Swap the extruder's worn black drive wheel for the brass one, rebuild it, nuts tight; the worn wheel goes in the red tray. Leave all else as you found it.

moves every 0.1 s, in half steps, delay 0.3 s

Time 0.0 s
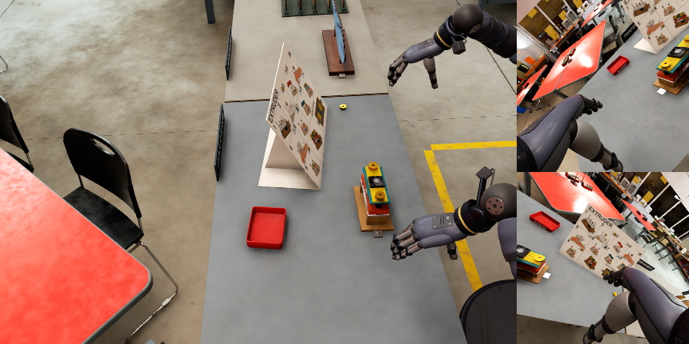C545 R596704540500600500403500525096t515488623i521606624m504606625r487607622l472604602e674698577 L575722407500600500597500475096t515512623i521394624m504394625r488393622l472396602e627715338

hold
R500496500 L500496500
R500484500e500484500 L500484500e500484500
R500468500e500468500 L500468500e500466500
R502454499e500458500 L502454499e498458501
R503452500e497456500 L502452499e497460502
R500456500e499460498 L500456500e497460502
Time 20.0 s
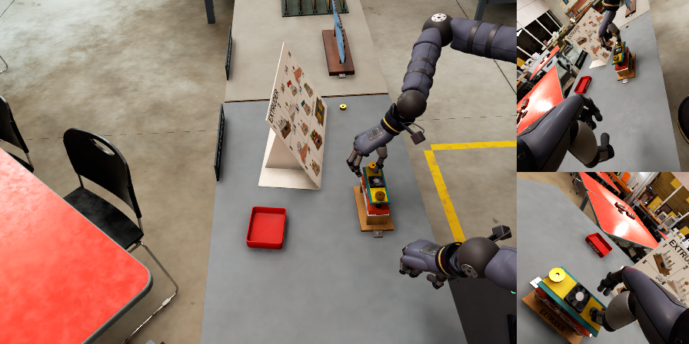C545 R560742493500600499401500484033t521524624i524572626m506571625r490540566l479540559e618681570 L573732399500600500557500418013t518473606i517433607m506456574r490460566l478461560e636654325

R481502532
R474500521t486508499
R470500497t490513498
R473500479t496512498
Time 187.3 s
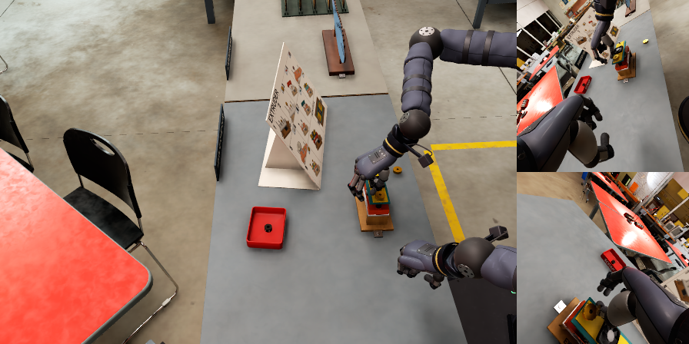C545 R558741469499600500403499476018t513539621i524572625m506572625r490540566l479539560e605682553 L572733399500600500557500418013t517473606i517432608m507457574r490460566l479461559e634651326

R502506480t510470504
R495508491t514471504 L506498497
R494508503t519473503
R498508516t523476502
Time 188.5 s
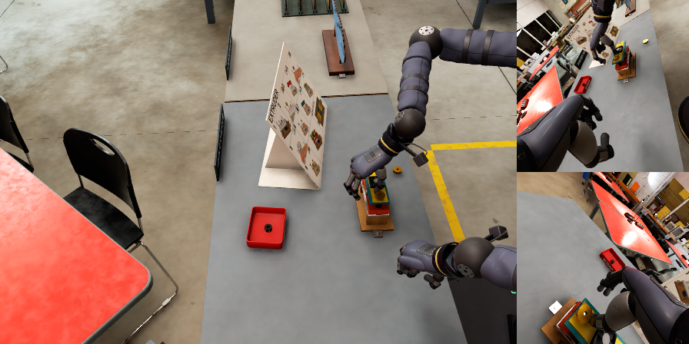C545 R556742471500600500403500475047t519509625i524572625m506572625r490540566l479539560e606681554 L572733399500600500557500418013t517473606i517432608m507457574r490460566l479461559e634651326

Rt490517500
L500500502
Rt498505500
R496500496t499502500
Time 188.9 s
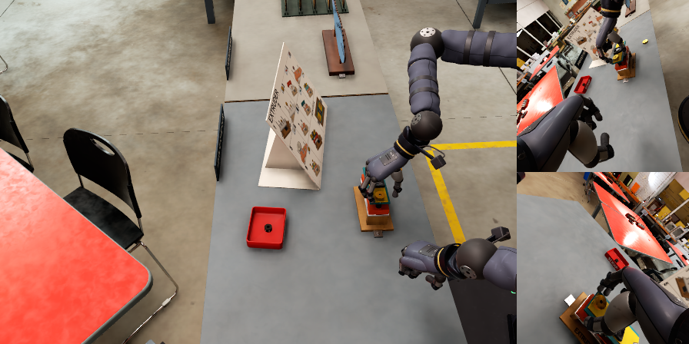C545 R564742468500600500403500475046t521511625i524572625m506572625r490540566l479539560e606683553 L572733398500600500557500418013t517473606i517432608m507457574r490460566l479461559e634651326

R485502490
R480502484
R482502480
R484500480t501505499
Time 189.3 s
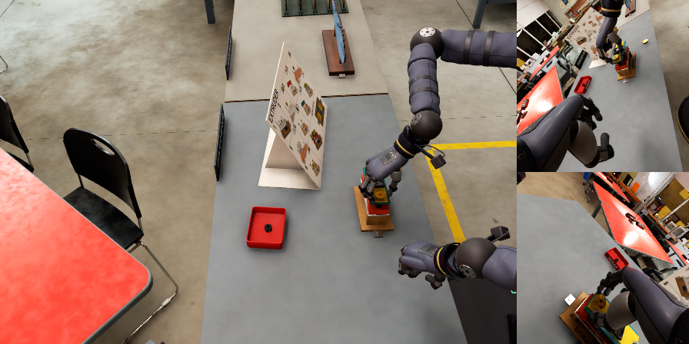C545 R564742468500600500403500475035t516521625i524572625m506572625r490540566l479539560e606683553 L572733399500600500557500418013t517473606i517432608m507457574r490460566l479461559e634651326

R482500482t500507499
R477500493t500509499e492492487
R470500505t499509499
R472500517t498509499
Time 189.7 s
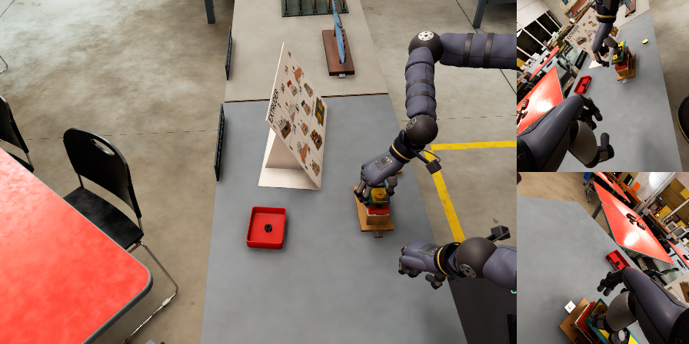C545 R561742464500600500403500475041t515516625i524572625m506572625r490540566l479539560e604683549 L572733399500600500557500418013t517473606i517432608m507457574r490460566l479461559e634651326

R479500529t495507499
R492500537
R508502537t493499500
R519502528t494495500
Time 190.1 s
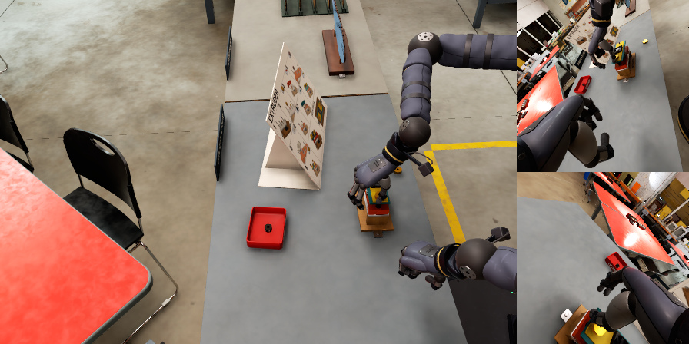C545 R556742463500600500403500475033t520524624i524572625m506572625r490540566l479539560e603682547 L572733398500600500557500418013t517473606i517432608m507457574r490460566l479461559e634651326

R523502511t496492501
R530500499t499491501
R543500487t501492502
R541498485t504493501
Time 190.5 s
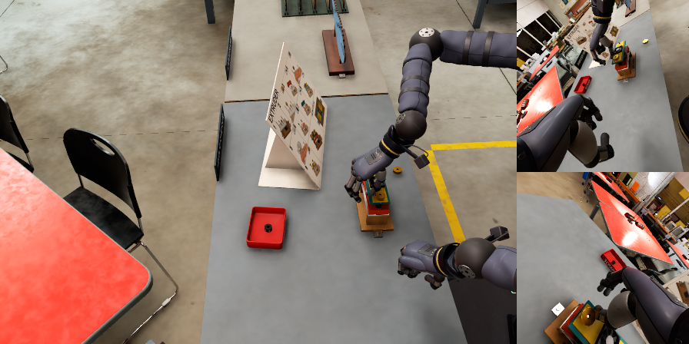C545 R556742470500600500403500475027t513530623i524572625m506572625r490540566l479539560e605682553 L572733399500600500557500418013t517473606i517432608m507457574r490460566l479461559e634651326

R523498489t505496501
Rt503500500
Rt502502500
R500500502
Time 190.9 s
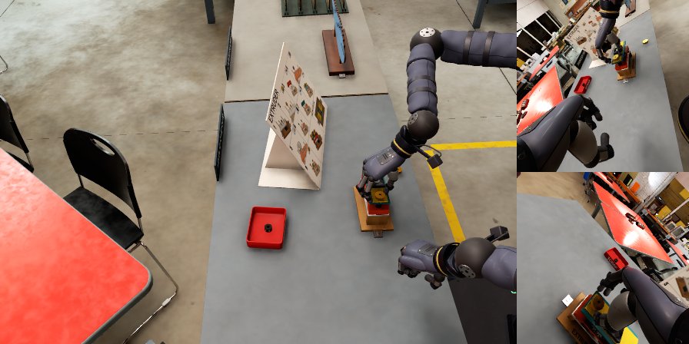C545 R563742469500600500403500475036t512520624i524572625m506572625r490540566l479539560e606683554 L572733399500600500557500418013t517473606i517432608m507457574r490460566l479461559e634651326

R500500500500492500500t501502500e500490502
R500500500500478500500
R500498502500456500500
R502500502500432500500e515472528
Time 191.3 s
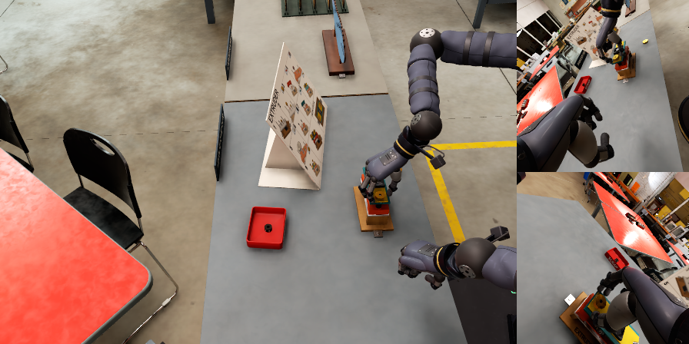C545 R564742468500600500403500475036t515521624i524572625m506572625r490540566l479539560e606683554 L572733399500600500557500418013t517473606i517432608m507457574r490460566l479461559e634651326

R502500502500420498500e511452523
R500498502500424498500
R498498500498432500500
R498498500498436500500
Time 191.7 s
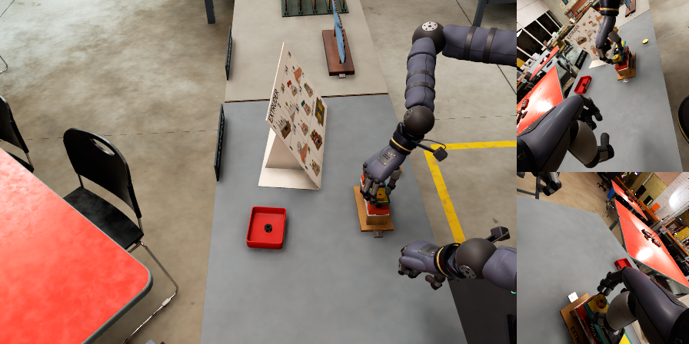C545 R564742468500600501416500445035t515522624i524572625m506572625r490540566l479539560e608679558 L572733399500600500557500418013t517473606i517432608m507457574r490460566l479461559e634651326

R498500500498434500500
R500500500498432500500e497560488
R500500500500430500500e495584476
R500502500500418500500
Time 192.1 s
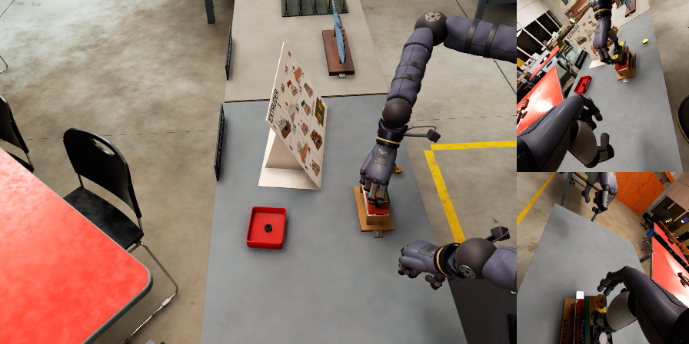C545 R564742468500600501456501410035t515522624i524572625m506572625r490540566l479539560e609674559 L572733399500600500557500418013t517473606i517432608m507457574r490460566l479461559e634651326

R502502500500406500500
R502500498500400502500
R500498498500404502500
R500500500500440500500
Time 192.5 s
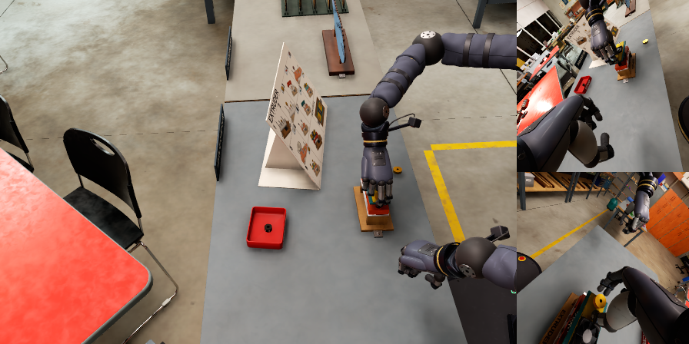C545 R564742469501600500509500400035t515522624i524572625m506572625r490540566l479539560e607687554 L572733399500600500557500418013t517473606i517432608m507457574r490460566l479461559e634651326

hold
hold
hold
R500498500t500504500i499496500m500496500
